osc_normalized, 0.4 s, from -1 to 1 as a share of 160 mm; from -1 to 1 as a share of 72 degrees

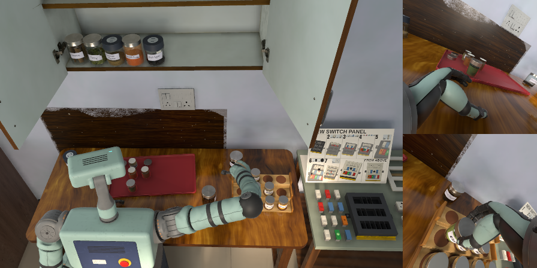R 450 -523 882, -1 0 -100, 92 -38 -1, 40, tips 11 12 104, 18 65 105, 3 65 105. L 347 84 748, 24 -91 -34, -97 -26 0, 66, tips 13 0 104, 18 -78 106, 3 -78 105. Base. Camera -560 -408 2267, 68 5 -73, 4 -100 -4

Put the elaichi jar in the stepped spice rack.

[0.001, -0.001, -0.301, -0.001, -0.005, 0.093, 0.37, 0.008, -0.007, 0.003, 0.004, 0.007, -0.001, 0.000, 0.000, 0.000, 0.000, 0.000, 0.000, 0.000, 0.000, 0.000, -0.65, 0.000, 0.000, 0.000, 0.000, 0.000, 0.000, 0.000, 0.000, 0.000, 0.000, 0.000, 0.000]
